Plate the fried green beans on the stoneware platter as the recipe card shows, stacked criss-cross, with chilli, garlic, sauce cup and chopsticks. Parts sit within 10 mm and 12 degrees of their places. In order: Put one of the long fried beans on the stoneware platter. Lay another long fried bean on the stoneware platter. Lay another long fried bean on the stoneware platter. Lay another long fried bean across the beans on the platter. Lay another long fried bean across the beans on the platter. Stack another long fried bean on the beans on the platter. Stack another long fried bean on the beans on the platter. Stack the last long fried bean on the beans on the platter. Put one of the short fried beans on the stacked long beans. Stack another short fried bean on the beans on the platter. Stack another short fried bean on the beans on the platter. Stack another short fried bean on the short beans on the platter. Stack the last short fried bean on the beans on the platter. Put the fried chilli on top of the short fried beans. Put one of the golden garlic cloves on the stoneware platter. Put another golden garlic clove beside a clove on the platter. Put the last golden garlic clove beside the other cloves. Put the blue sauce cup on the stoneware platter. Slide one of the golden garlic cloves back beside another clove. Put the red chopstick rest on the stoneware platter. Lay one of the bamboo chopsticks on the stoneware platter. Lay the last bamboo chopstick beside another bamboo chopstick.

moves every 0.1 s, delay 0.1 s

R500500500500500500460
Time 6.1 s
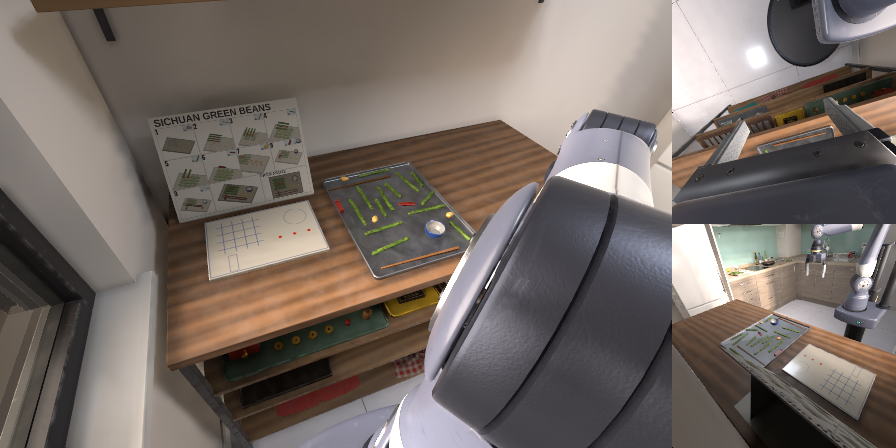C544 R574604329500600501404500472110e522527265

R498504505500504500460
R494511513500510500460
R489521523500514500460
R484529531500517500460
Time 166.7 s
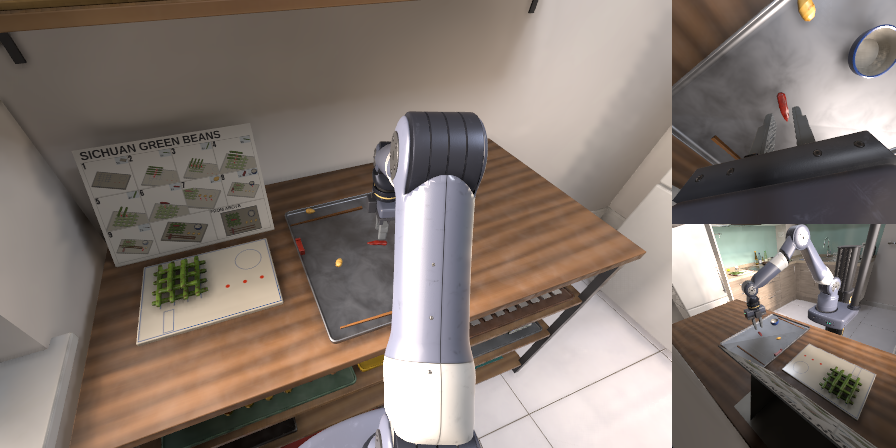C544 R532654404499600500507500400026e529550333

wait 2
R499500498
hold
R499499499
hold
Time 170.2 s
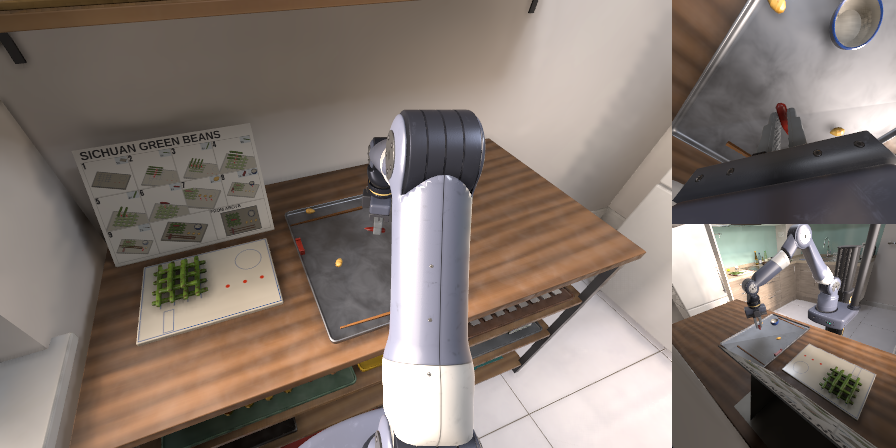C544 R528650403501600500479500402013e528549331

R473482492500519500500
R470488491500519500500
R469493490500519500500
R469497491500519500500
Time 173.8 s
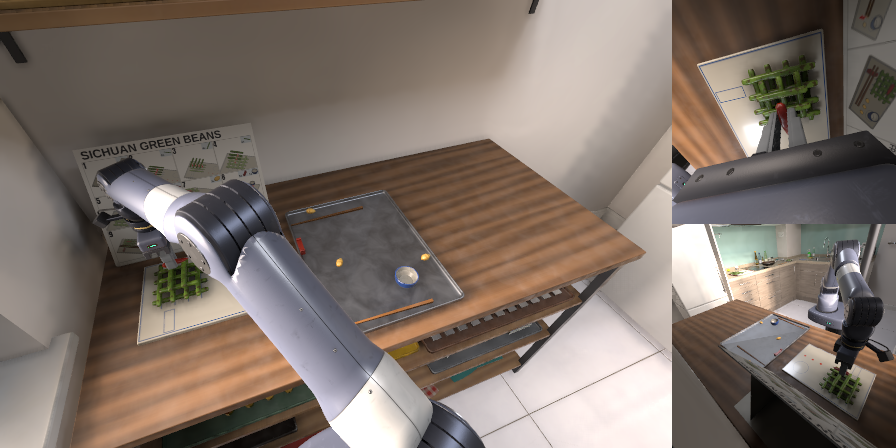C544 R406645372500600500465500594013e469567319

hold
hold
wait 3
R502499499
hold
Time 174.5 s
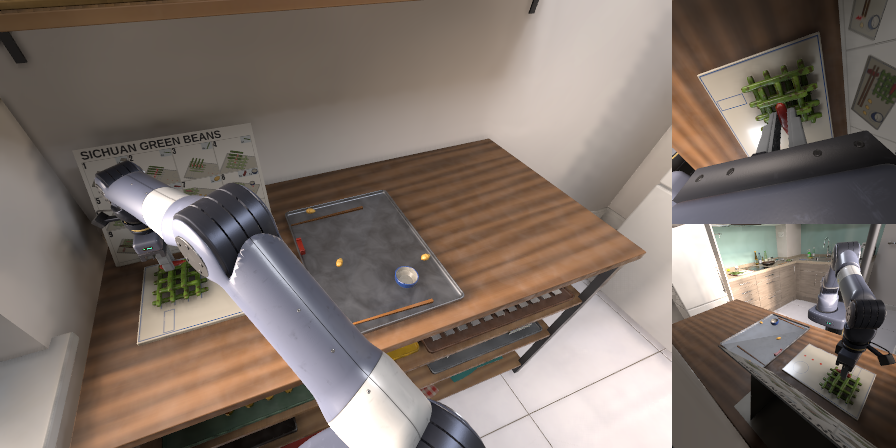C544 R405646372500600500469500595013e468568320

R502498500
hold
hold
hold
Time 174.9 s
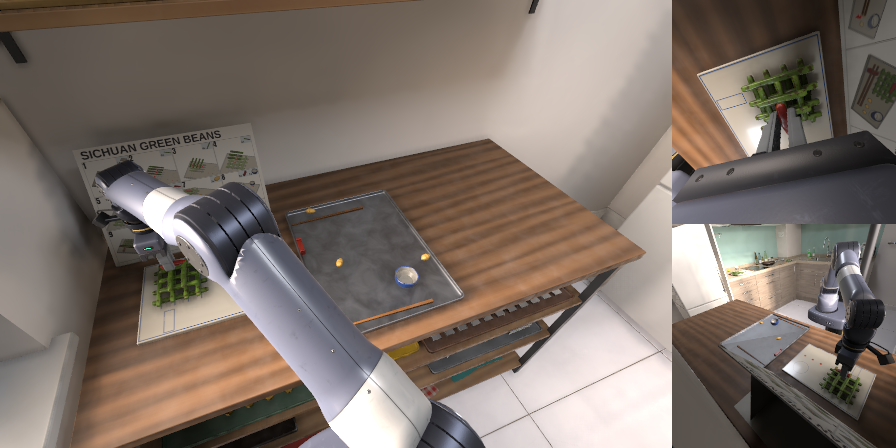C544 R405646372500600500469500595013e468568320

R501507499
R500515499500500499500
R500515499
R501510499
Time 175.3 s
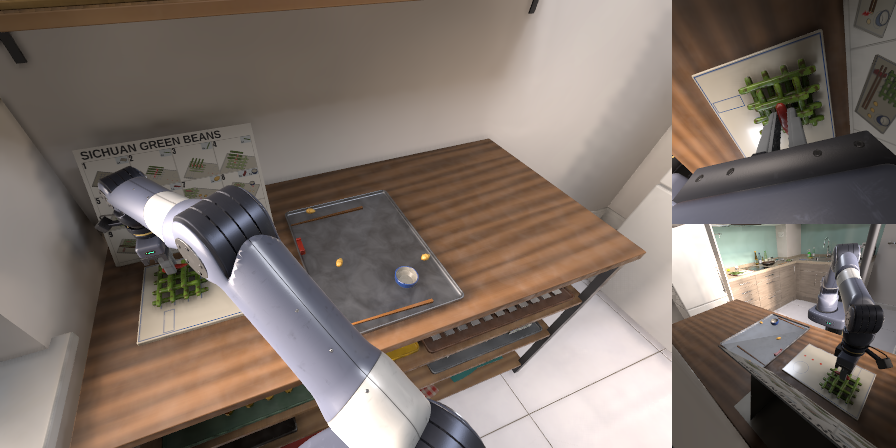C544 R404650372501600500469501595013e468569320

R502506499
R502505499
hold
R501500500
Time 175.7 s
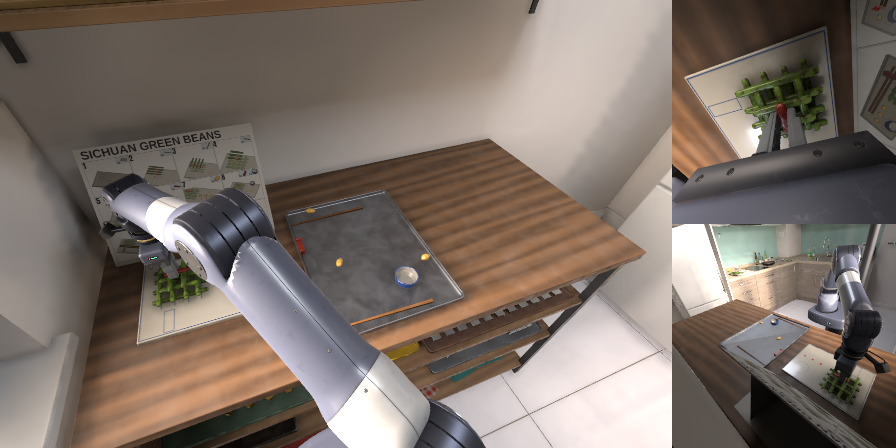C544 R405653371501600500469500595013e467570320

hold
hold
R501499499500500500510
R501499499500500500508
hold
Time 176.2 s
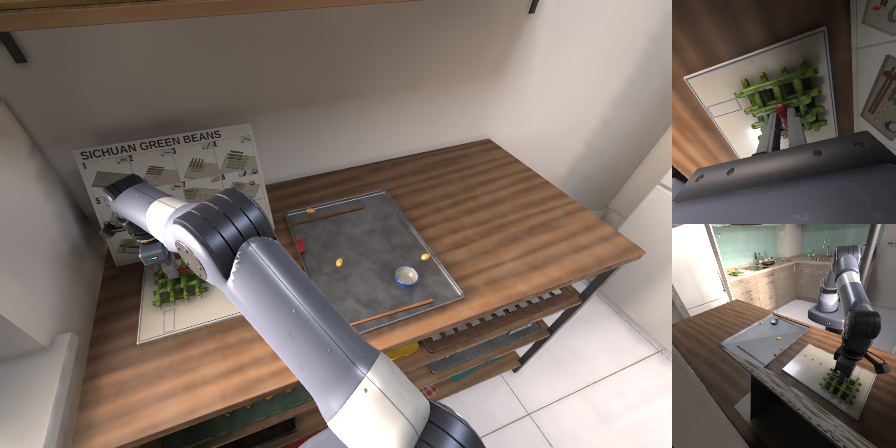C544 R405653372501600500469500595015e467571321

hold
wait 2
R501487499
R502475500501499500519
R504465502501495500500
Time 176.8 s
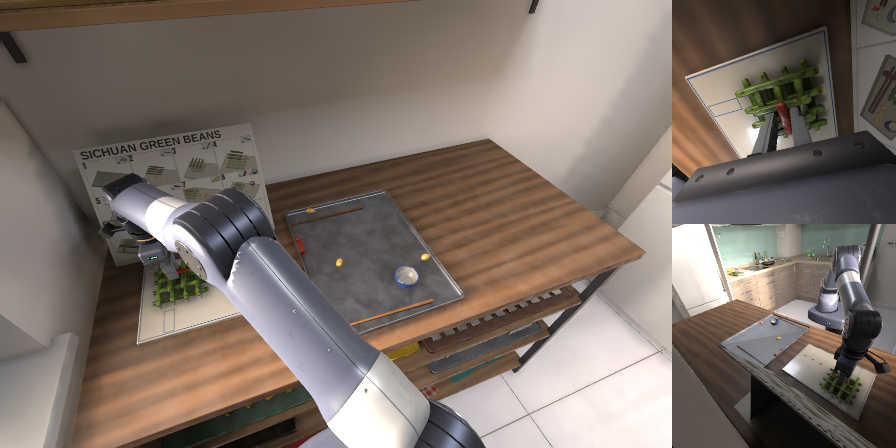C544 R405652371501600500469501595021e467570320

R507458505500490499500
R516456512500486499500
R525459520501484499500
R533469527501483499500
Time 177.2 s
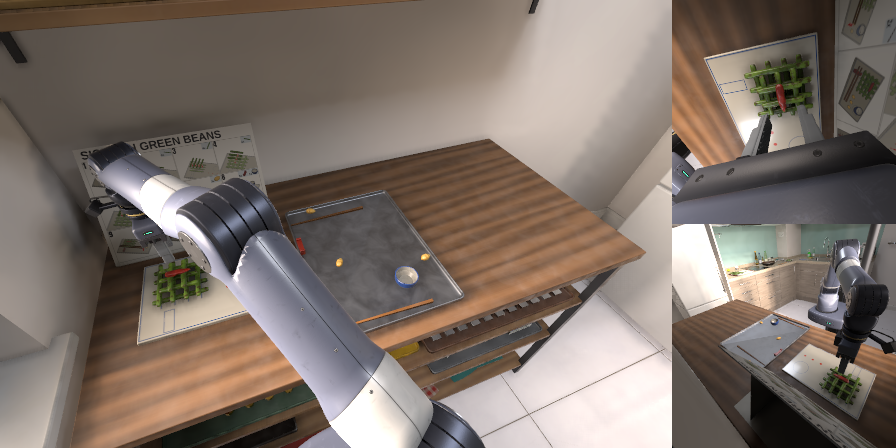C544 R408635374502600501456500590040e471565320

R537480530501483498500
R541490533501483498500
R543496535501484499500
R543499535501484499500
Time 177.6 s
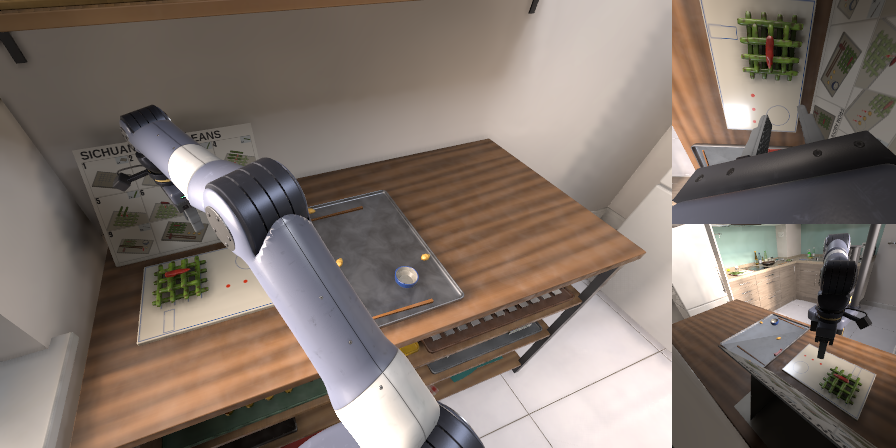C544 R424625387503600503434500575040e479561324

R543499535502483499500
R543499534502483499500
R543499534502483499500
R542499534502484499500
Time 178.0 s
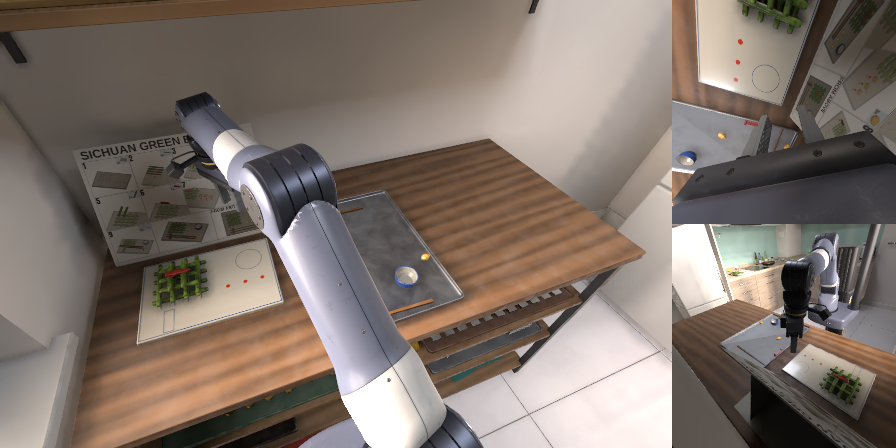C544 R442625402504600506418499557040e488560329

R543499535502483499500
R543499535502483499500
R542500534502484499500
R542505534502483499500
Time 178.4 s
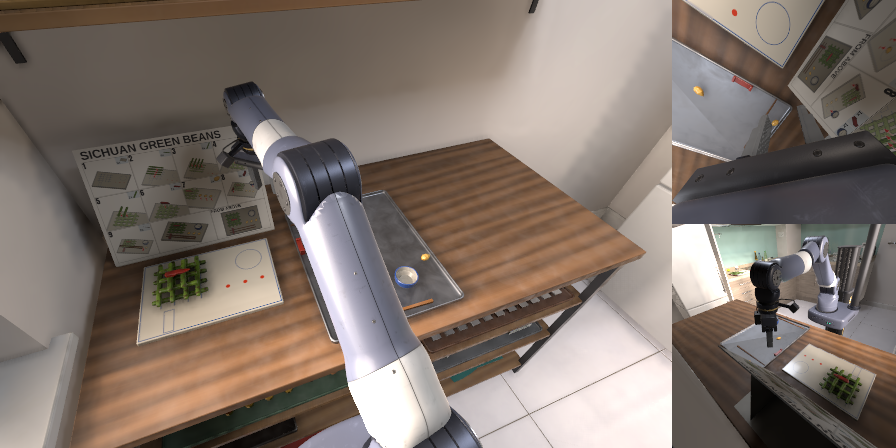C544 R461625418503599510406499534040e496562336

R539512532502483500500
R535526528502483500500
R528537522502483500500
R520542516502483500500
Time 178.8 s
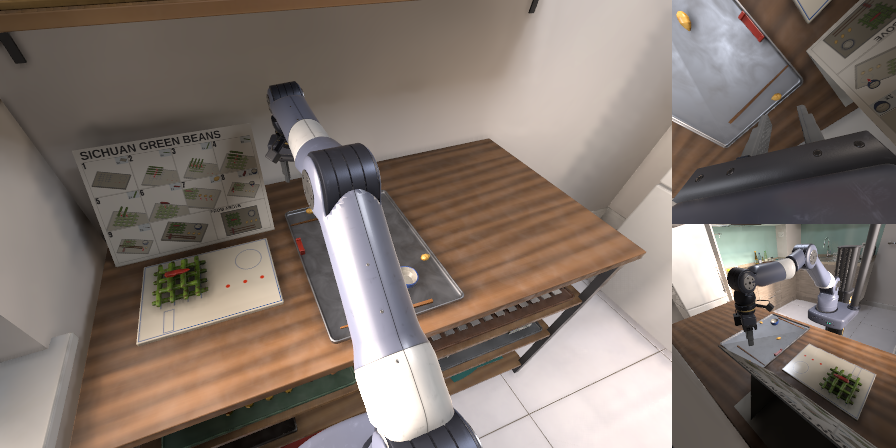C544 R477632431501599513400499509040e503568344

R514542510502484500500
R507535504502486500500
R503526501502489500500
R501513500
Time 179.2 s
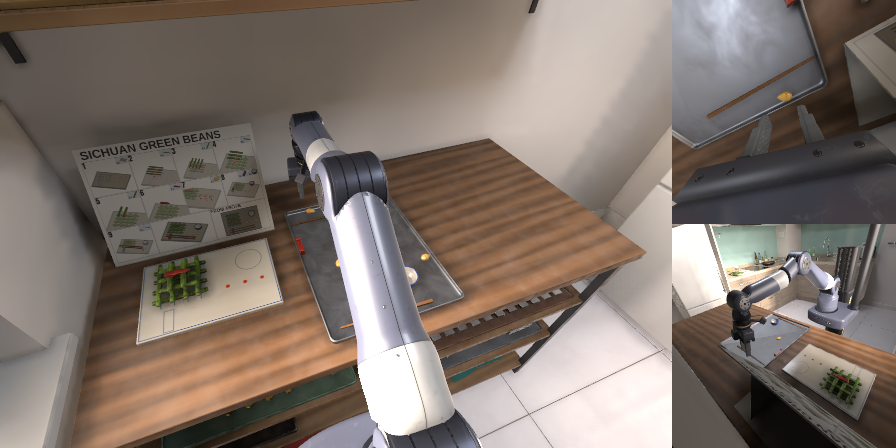C544 R484649437497599515401500485040e506574348

hold
R501498499500500500500
hold
R500501499
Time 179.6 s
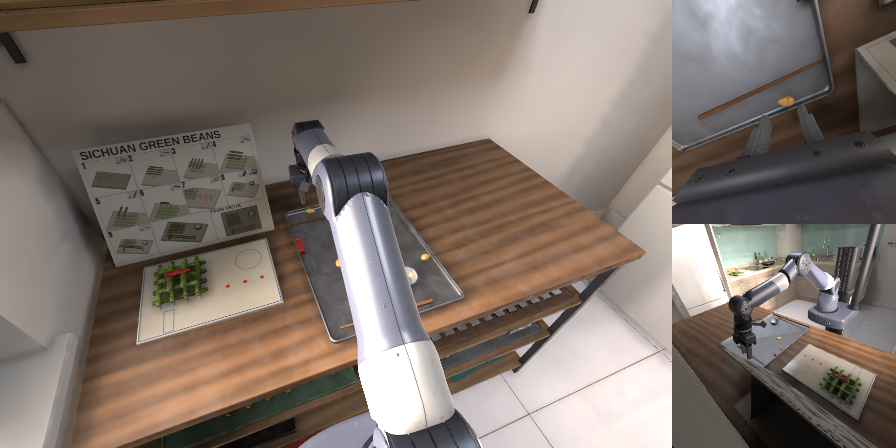C544 R484653437497599516402500480040e507574348

R499509496500498500500
R498518494500497500500
R498521496
R499519500500499500500
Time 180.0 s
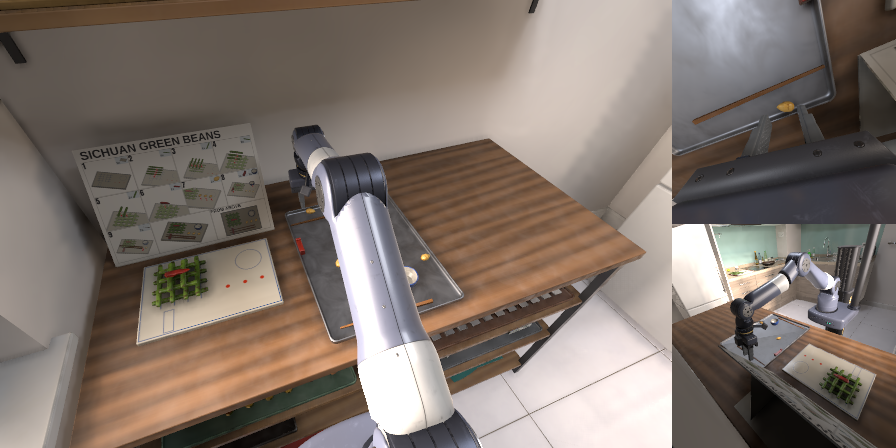C544 R483657436497599516402500478040e506575349

R501514501
R501508501
R501503500
hold
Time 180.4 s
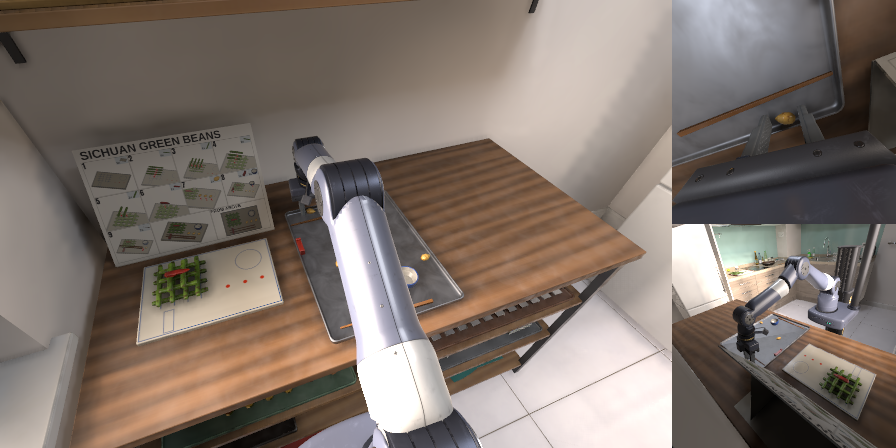C544 R483664436496599515403500477040e506578350

hold
R500499499500500500494
hold
R500499499500500500494
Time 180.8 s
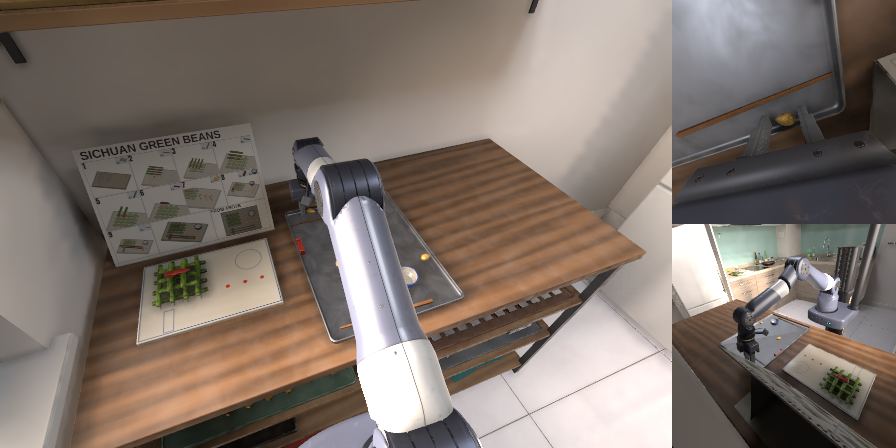C544 R483664436496599515403500477037e506578350

R501499499500500500494
R501499499500500500494
R501499499500500500494
hold
